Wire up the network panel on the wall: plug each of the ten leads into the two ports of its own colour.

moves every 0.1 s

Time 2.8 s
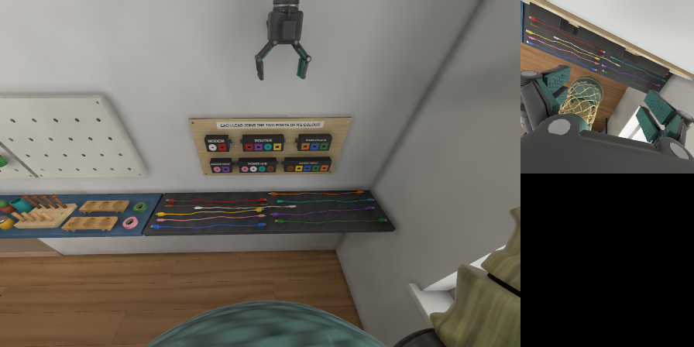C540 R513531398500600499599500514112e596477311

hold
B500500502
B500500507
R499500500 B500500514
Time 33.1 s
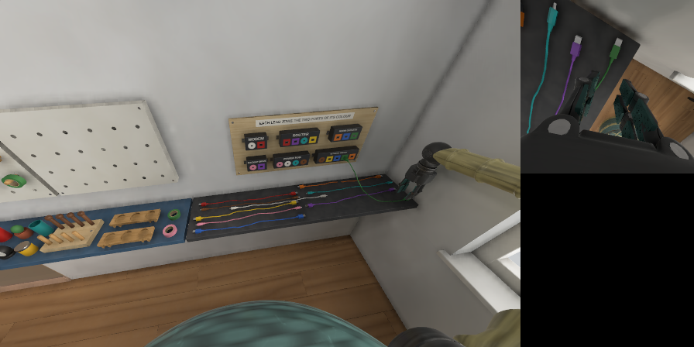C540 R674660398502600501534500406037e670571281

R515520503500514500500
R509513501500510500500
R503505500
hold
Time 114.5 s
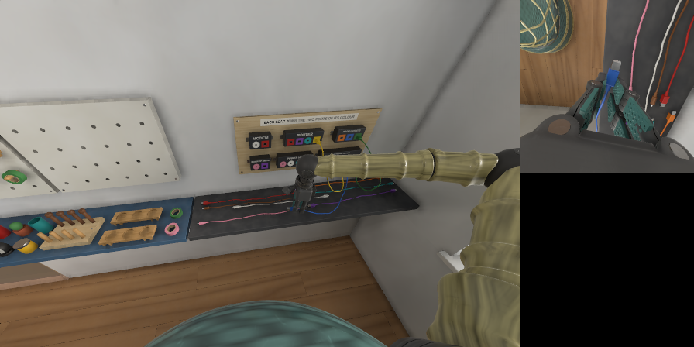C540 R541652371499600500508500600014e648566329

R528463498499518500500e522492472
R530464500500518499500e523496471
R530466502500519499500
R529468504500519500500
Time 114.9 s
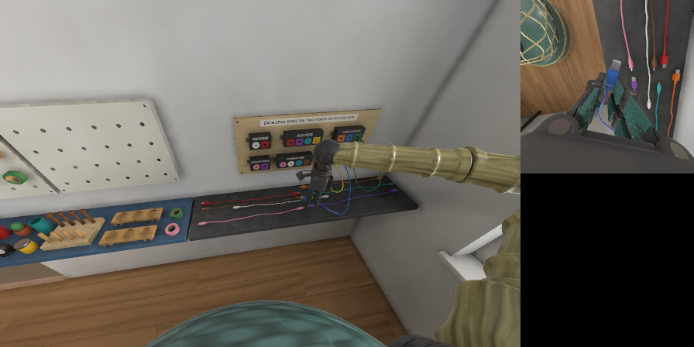C540 R554637372499600500535500594014e658564317

R531469505499518500500
R533469506499518499500
R534469508500519499500
R534468509500519500500
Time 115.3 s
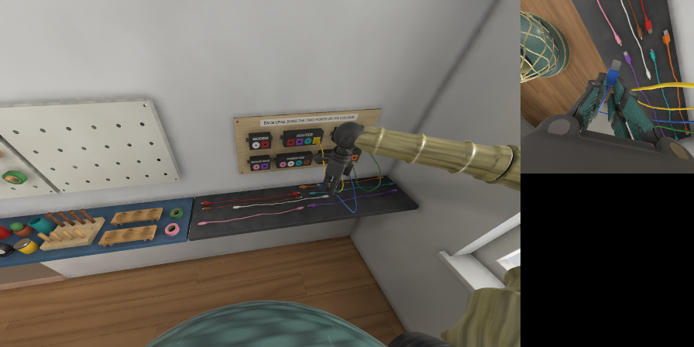C540 R569623375499600500559500580014e665562305

R533469511500518500500
R533470513500518499500e507501486
R532471516500518499500e505502490
R532472519499518499500
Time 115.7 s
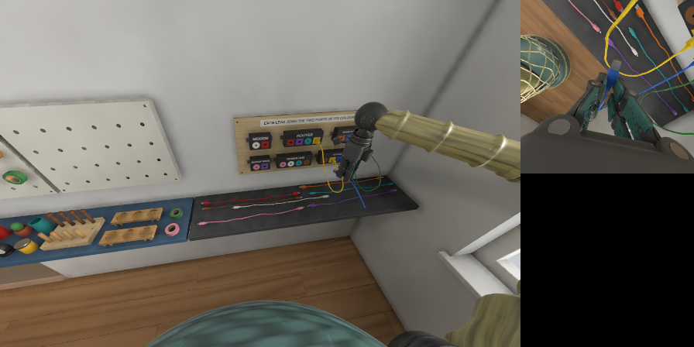C540 R583610381499600500579501561014e669562298

R532472524500519500500
R530472528500519499500
R528474530500518499500
R526477532500518499500
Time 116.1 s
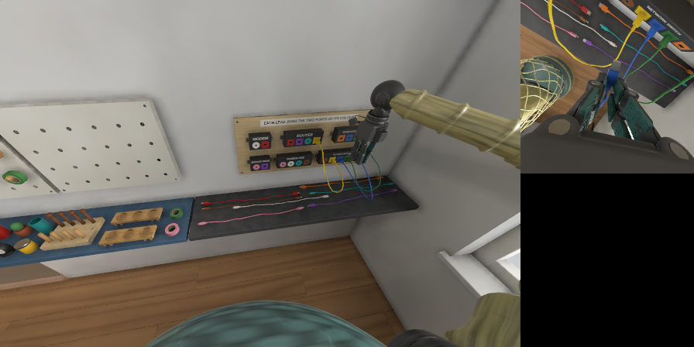C540 R596599393499600499593501537014e668559298

R524479533501518499500
R521481534501517499500
R513487532501511499500e489493518
R505493530501505499500
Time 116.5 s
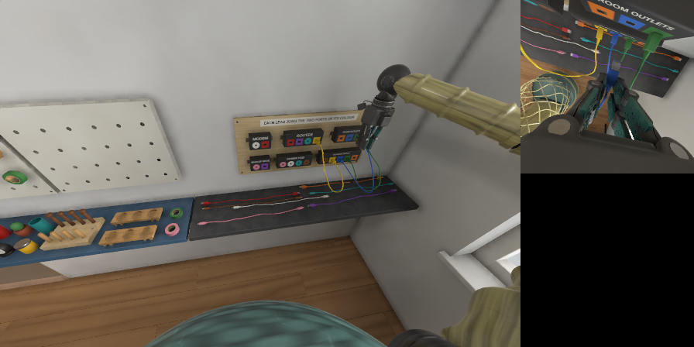C540 R604592407500600499599501517014e664555304

R499500526501502500500
R497502521
R497501511
R498500503
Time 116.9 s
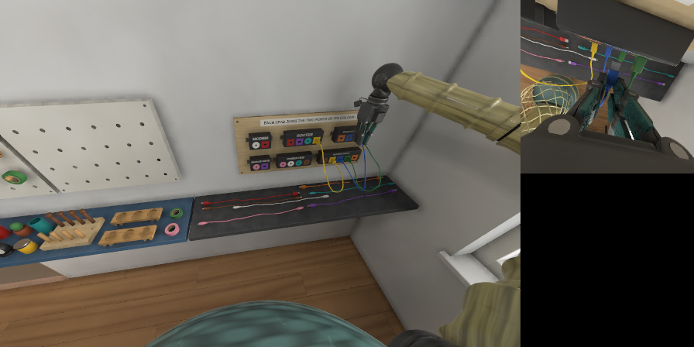C540 R603593415499600500599501516014e660553310

R499499500
R499499500
hold
hold
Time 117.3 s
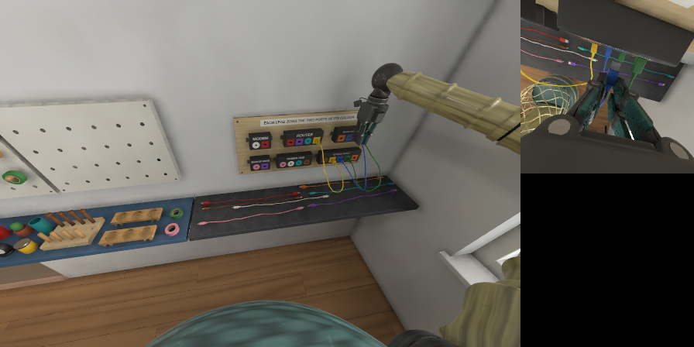C540 R603593415499600500599501516014e660553310

hold
R498505504499500499500
R496510508499500498500
R495512510
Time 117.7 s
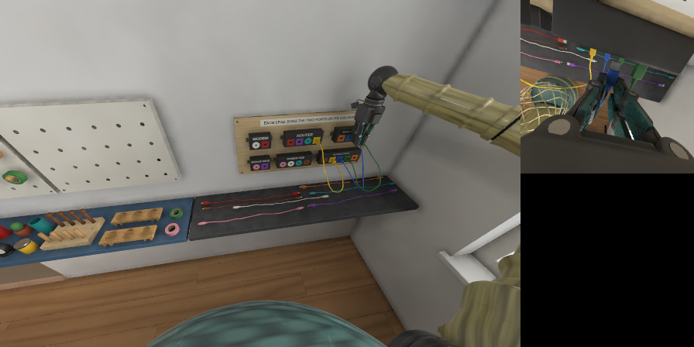C540 R603596417501600499599499516014e659553312

R496509508
R499504506
R499500505
hold
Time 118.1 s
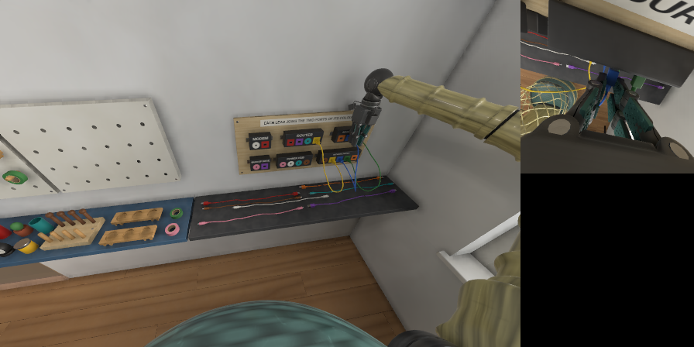C540 R602597420501600499599499516014e657553315

R499500502
R499500501
hold
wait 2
R499499504
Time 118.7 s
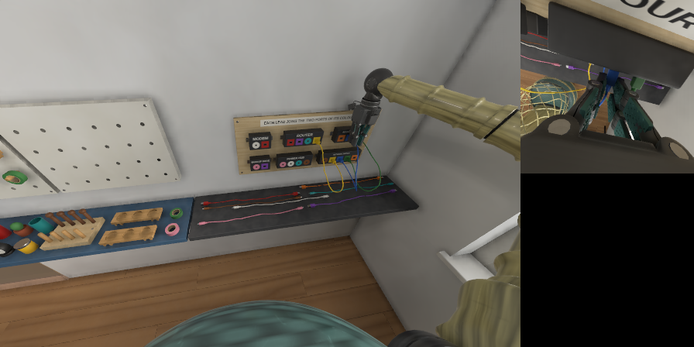C540 R602597420501600499599499516014e657552315

R498498508
R498498511
R498498512e496501506
R498500509502500500500
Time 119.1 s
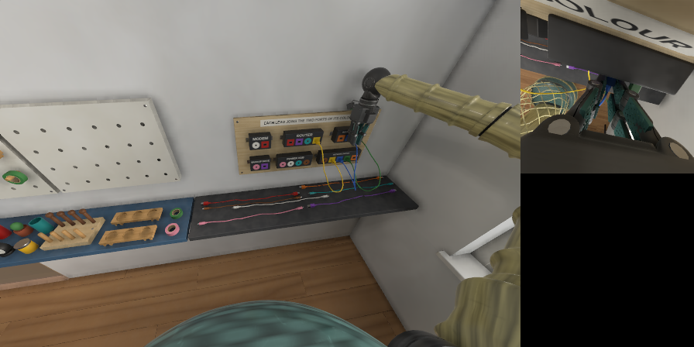C540 R602597422501600497599499516014e655552318

R498502509
hold
R499500508
hold
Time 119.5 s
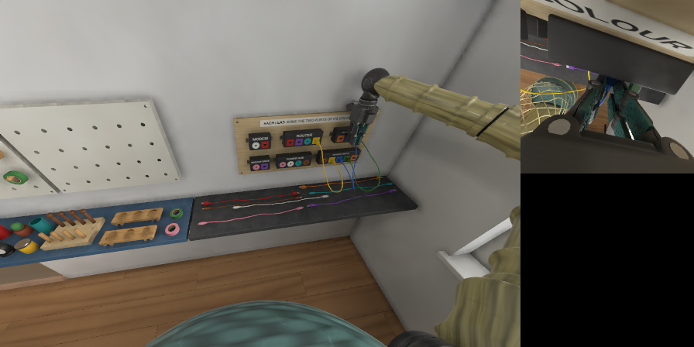C539 R601597422501600497599499516014e655553318

hold
R499500503
R499499499
R499499498
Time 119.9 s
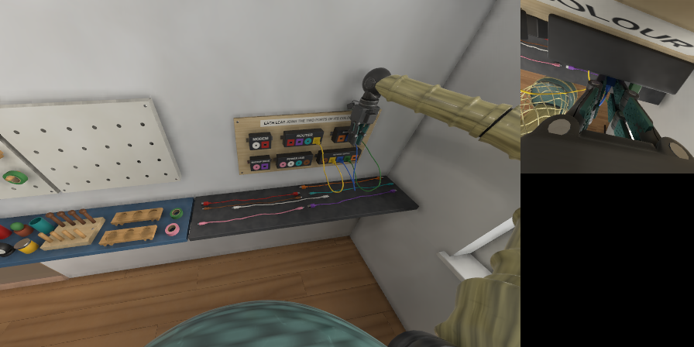C540 R602597421501600498599499516014e656553316

R500499498
hold
R500498498
hold
R500499502
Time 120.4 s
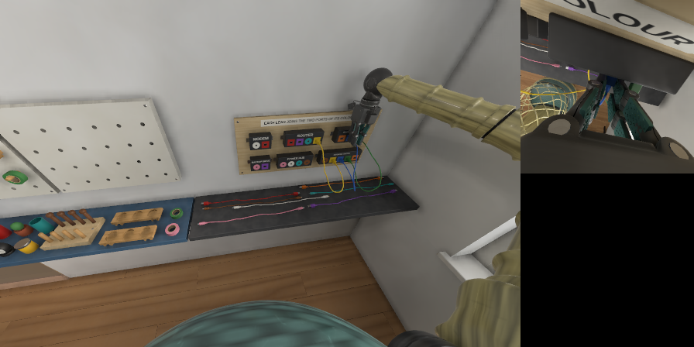C540 R602597421501600499599499517014e657553315

R499499505
R500499503
R501499499501501500516
R501499499
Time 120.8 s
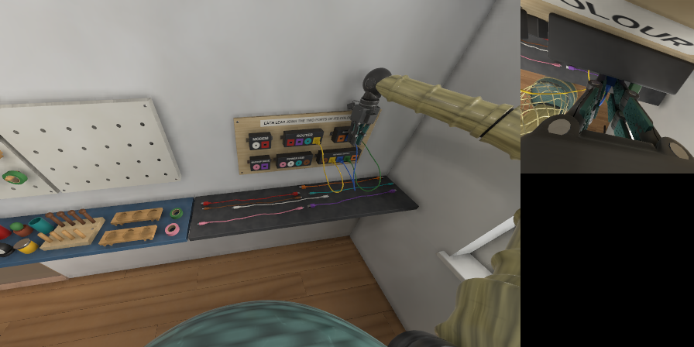C540 R602597421501600499599500517016e656552316

R499499499501500500500
hold
R499499499
hold
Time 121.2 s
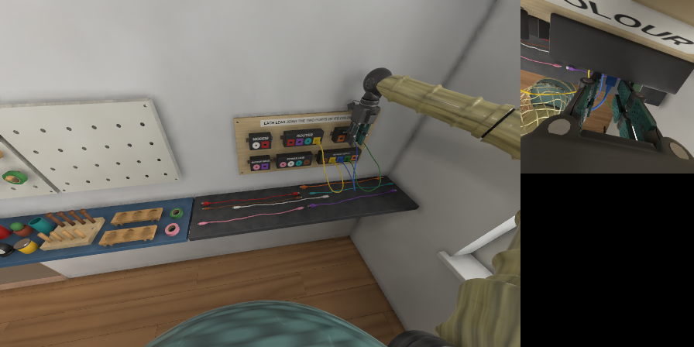C540 R602597421501600499599499517030e657553316

hold
hold
hold
hold
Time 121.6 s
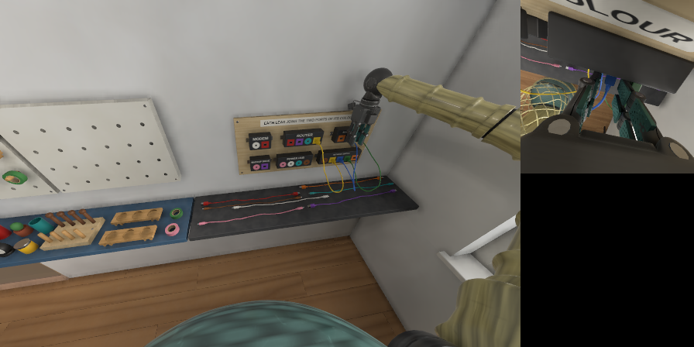C540 R602597421501600499599500517030e657553315

R500493492
R501486484500501500500
R499482474500503500500e510501485
R495484468500505500500e512504482
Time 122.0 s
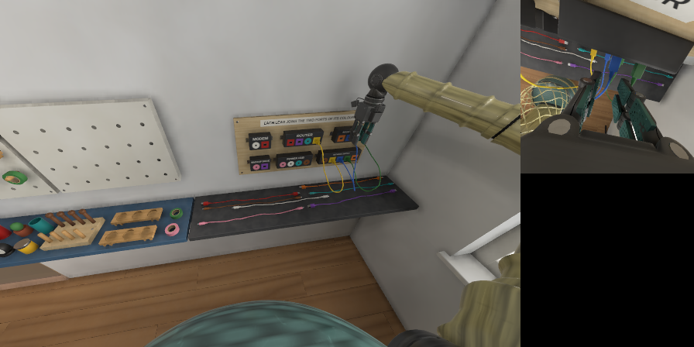C540 R602592415501600500599499515030e659552311

R488489460500509500500e514506479
R482493452499513500500
R479496448499514500500
R477498449499515500500
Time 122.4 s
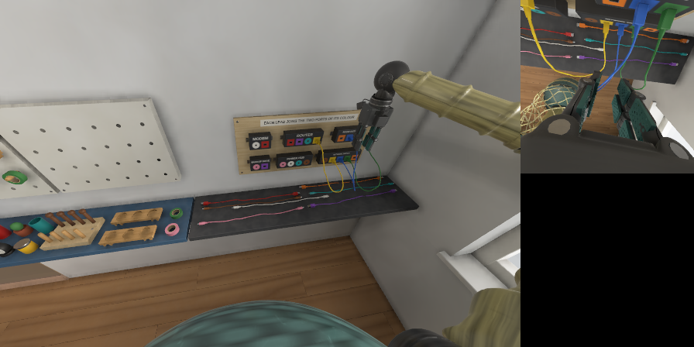C540 R596589396501600500600499498030e666555301

R472507454499515501500
R467516460499515501500
R464524469499516501500e501506500
R462529477499517501500e497505508
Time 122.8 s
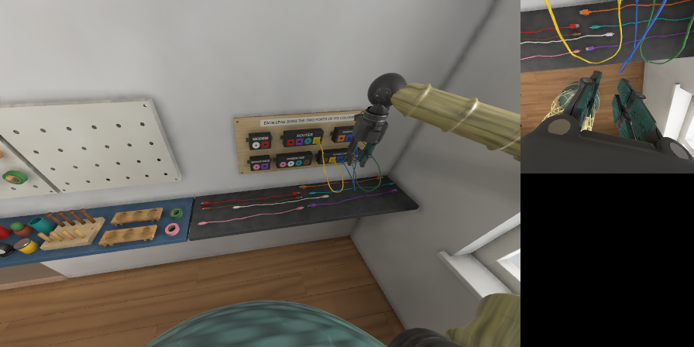C540 R583595379501600500597500475030e668557297

R461535483499517501500
R461537489499517501500
R460539492500516501500
R461541496500514500500
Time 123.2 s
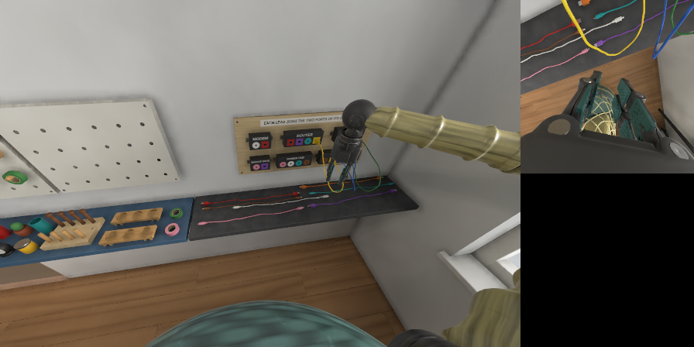C540 R566610373500600500588500452030e665556304

R463542500500513500500e484503529
R464543503500514501500
R466544507500515501500
R469544511500515501500
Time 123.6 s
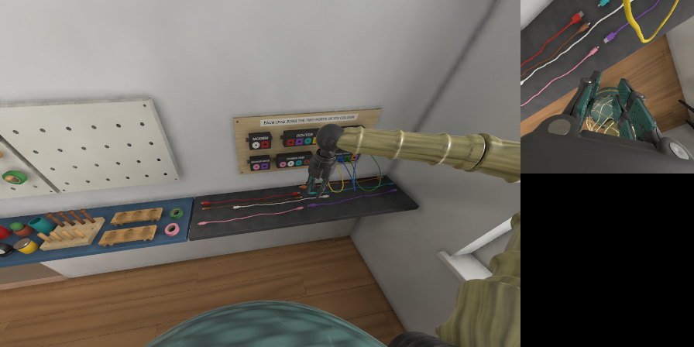C540 R552629374501600500576499435030e656557318

R474544516500516501500e477508531
R479543521501517501503e479512528
R485539524501518501500e483512523
R490535525501519501503e482511521
